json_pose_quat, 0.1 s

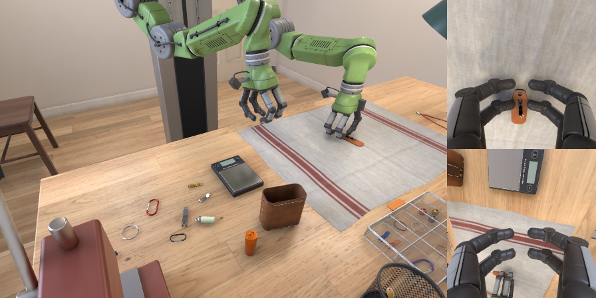R 511 -8 111, 20 6 -98, -97 -16 -21, 19, tips 18 -18 131, 18 17 131, -18 17 131, -18 -18 131. L 557 280 2, 6 2 -100, -17 99 0, 18, tips 18 17 131, 18 -17 131, -18 -17 130, -18 17 131. Camera 991 -382 454, -71 37 -59, 47 88 -1
{"right": {"position": [0.511, -0.008, 0.111], "rotation": [0.090, -0.758, 0.644, -0.056], "gripper": 0.019, "thumb": [0.018, -0.018, 0.131], "index": [0.018, 0.017, 0.131], "middle": [-0.018, 0.017, 0.131], "ring": [-0.018, -0.018, 0.131]}, "left": {"position": [0.557, 0.280, 0.002], "rotation": [0.032, -0.086, 0.996, 0.005], "gripper": 0.018, "thumb": [0.018, 0.017, 0.131], "index": [0.018, -0.017, 0.131], "middle": [-0.018, -0.017, 0.130], "ring": [-0.018, 0.017, 0.131]}}

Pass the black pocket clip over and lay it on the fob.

{"left": {"position": [0.557, 0.280, 0.005]}}
